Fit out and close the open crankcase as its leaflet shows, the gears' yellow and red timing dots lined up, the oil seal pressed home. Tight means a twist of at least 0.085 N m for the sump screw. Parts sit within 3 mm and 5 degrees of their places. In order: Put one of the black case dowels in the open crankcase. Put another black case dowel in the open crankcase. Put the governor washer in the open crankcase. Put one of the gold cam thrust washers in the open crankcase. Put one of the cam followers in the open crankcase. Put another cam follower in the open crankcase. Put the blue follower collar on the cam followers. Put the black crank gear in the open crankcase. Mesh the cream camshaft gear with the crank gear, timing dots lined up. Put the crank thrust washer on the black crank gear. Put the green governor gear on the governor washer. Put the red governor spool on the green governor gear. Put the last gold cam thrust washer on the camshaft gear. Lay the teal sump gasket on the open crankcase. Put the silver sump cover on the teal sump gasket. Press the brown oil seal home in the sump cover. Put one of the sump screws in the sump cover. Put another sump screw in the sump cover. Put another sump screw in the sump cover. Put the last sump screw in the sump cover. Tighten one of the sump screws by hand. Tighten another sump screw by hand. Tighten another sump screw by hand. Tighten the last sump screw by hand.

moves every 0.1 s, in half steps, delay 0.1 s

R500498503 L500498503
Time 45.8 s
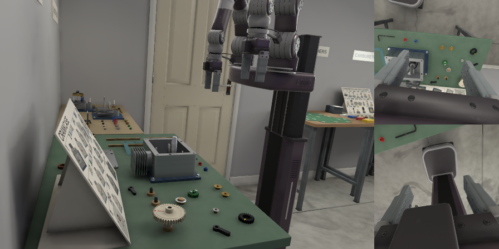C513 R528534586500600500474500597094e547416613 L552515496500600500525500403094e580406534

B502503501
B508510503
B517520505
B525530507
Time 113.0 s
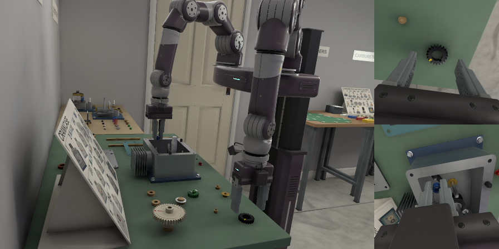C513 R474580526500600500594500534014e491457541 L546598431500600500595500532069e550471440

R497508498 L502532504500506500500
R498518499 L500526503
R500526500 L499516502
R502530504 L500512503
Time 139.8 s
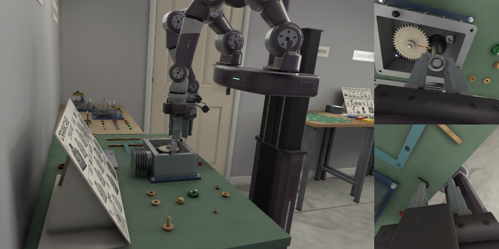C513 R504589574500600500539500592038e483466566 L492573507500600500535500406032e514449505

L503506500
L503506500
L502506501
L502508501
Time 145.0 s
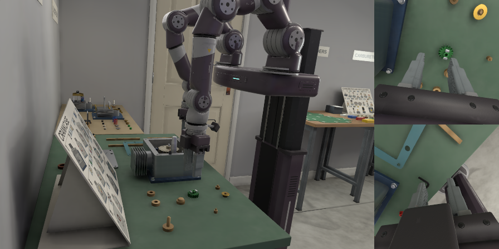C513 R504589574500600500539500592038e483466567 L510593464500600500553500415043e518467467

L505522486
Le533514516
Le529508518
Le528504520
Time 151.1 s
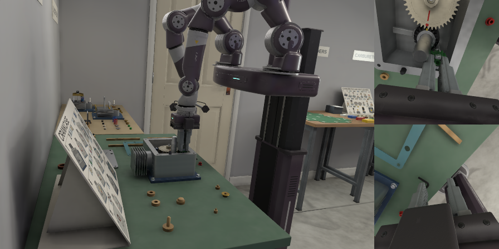C513 R504589574500600500539500592038e483466566 L501584502500600500594500535012e516458501

L501516498
L500514500
L502514501
hold
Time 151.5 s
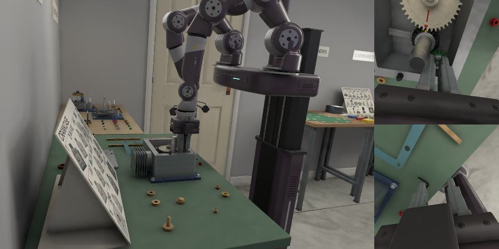C513 R504589574500600500539500592038e483466566 L501588502500600500594500535012e515461501

hold
hold
L501500498500500500510
L500500500500500500506
hold
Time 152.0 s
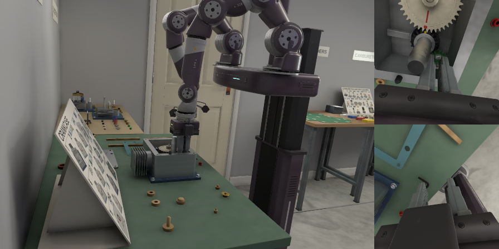C513 R504589574500600500539500592038e483466566 L501589502500600500594500535012e515462501

hold
hold
hold
L503490500
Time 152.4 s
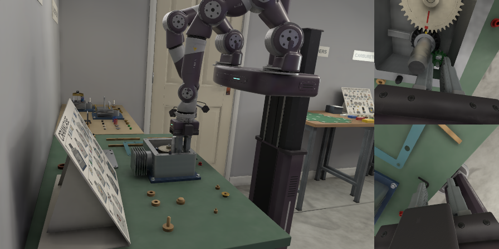C513 R504589574500600500539500592038e483466566 L501589502500600500594500535018e515462501

L504470501
L504446501
L503422500
L507420497500500500532
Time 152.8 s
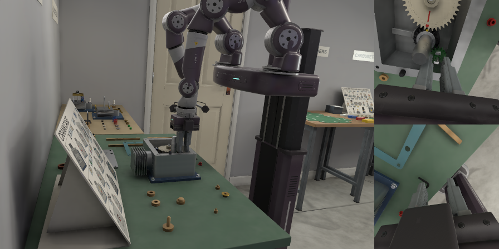C513 R504589574500600500539500592038e483466566 L501582502500600500594500535018e517456501

L511440491500498500500
L522472479498494499500
L538506460500488497500
L552532444501484498500
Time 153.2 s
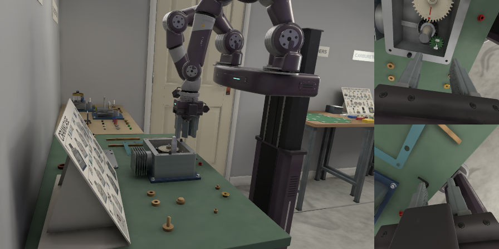C513 R504589574500600500539500592038e483466567 L503570500499600500593501537050e522445499

L561544435500482500500
L567550432499480502500
L570552432499480502500
L568552431500480500500
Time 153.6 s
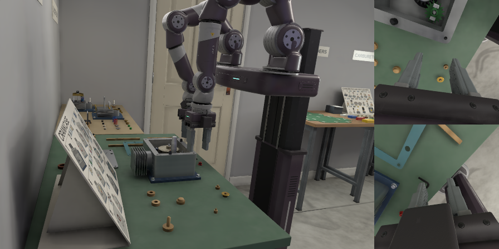C513 R504589574500600500539500592038e483466567 L515579487500600500587500549050e523452488

L568550431498480499500
L564548433498482499500
L561546438497482500500
L549542451497486500500
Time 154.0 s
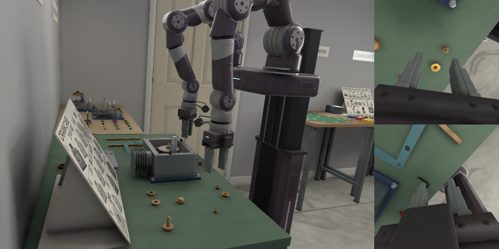C513 R504589574500600500539500592038e483466567 L529590472500600501579499561050e528462470

L534534470497492500500
Re498500499 L516522484498496499500e518524488
L505510496498498499500
L502500501
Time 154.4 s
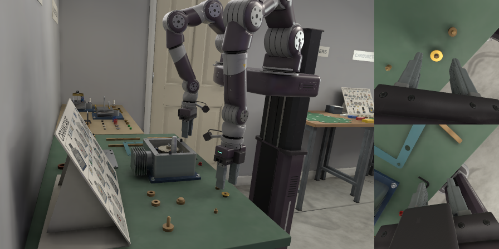C513 R504589574500600500539500592038e483466566 L537598464500600501575499566050e534470461

hold
hold
R504494491
R510490475
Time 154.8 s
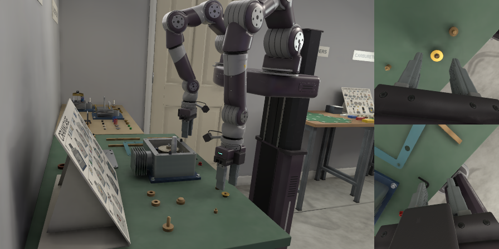C513 R504589573500600500539500592038e483466565 L537598464500600500575500567050e534470461

R519496449
R527508426
R533514411500500500500
R535516405
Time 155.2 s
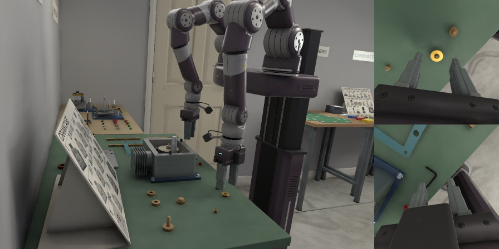C513 R507589563500600500539500592038e490466551 L537598464500600500575500567050e534470462

R535518402
R534516407
R532516410
R528516419
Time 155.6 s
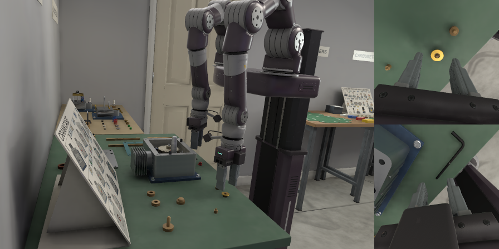C513 R515593542500600501539499592038e509467531 L537598464500600500575500566050e534470462

R519518445
R512518469
R505510486
R502502497
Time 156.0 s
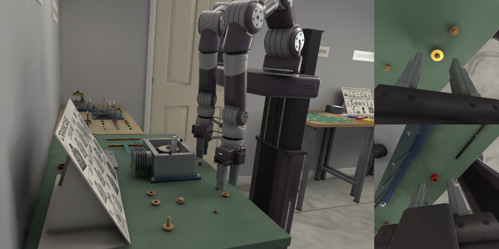C513 R520597529500600500539500592038e518470524 L537598464500600500575500567050e534470462

hold
hold
hold
hold
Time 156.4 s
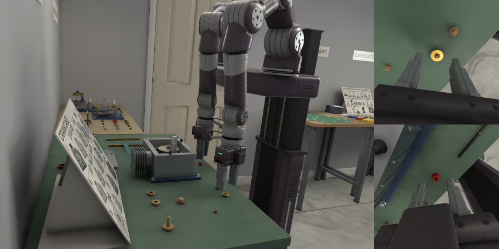C513 R520597528500600500539500592038e518471524 L537598464500600500575500566050e534470461

R499500504
hold
hold
hold
R499514502500500500490
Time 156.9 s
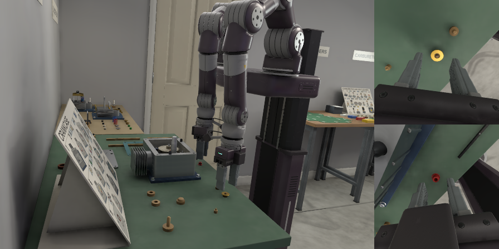C513 R520597529500600500539500592038e518471524 L537598464500600500575500566050e534470461

R499528502
R500526503
R500518503
R502514501
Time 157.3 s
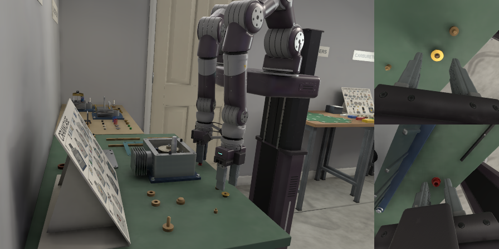C513 R520602528501600500539500592028e517475524 L537598464500600500575500566050e534470461

R502512501
hold
hold
hold
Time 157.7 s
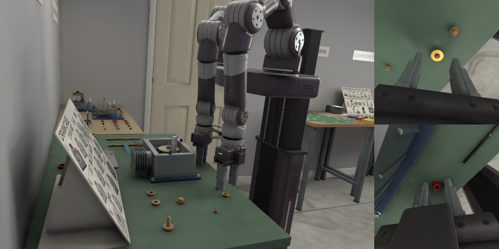C513 R520604528501600500539500592028e517478524 L537598464500600500575500566050e534470461

R502498504499500502472
hold
hold
hold
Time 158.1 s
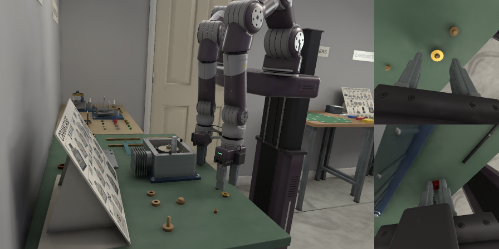C513 R520604528500600500539501592011e518478524 L537598464500600500575500566050e534470461

R500488503
R500468503
R497450498500496500500
R489438488503488500500
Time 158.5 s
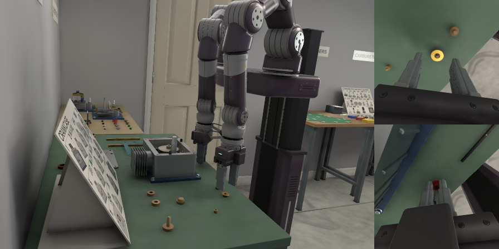C513 R520600528500600499539501592011e518472524 L537598464500600500575500566050e534470462

R481428475503478500500
R474424464500470500500
R468426458500466500500
R468432455500464500500
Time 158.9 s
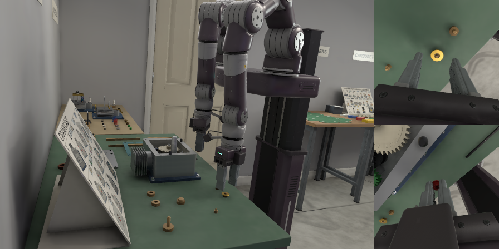C513 R515584522500600500522500598011e517456527 L537598464500600500575500566050e534470461

R468450455500464500500
R467472457500462500500
R465488456500462500500
R467496457500464500500
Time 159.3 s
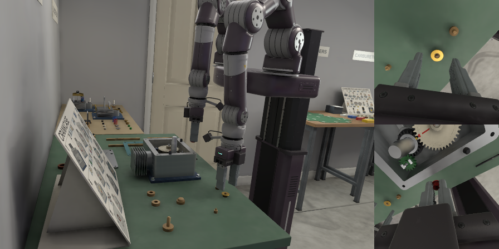C513 R509576513500600500497500600011e516451528 L537598464500600500575500566050e534470461

R470500459500466500500
R472500463500468500500
R480508473499476502500
R489522488497488500500
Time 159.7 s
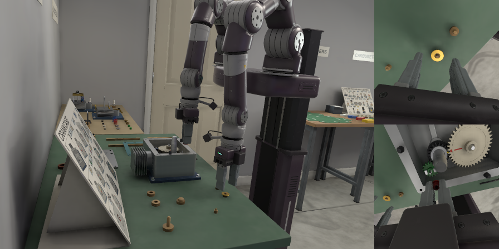C513 R501576503500600501469499595011e513455526 L537598464500600500575500566050e534470462

R498522496
R500510500
hold
hold
